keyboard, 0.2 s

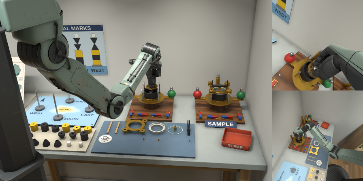R 39 723 1477, 1 100 4, 16 -4 99, 12, tips 19 38 149, 31 70 151, 8 70 150, -13 49 71. Base. Camera 878, -3 46 89, 100 6 0

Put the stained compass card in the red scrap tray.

> d23 r16 s21 e2 x12 ring 0 1 -2
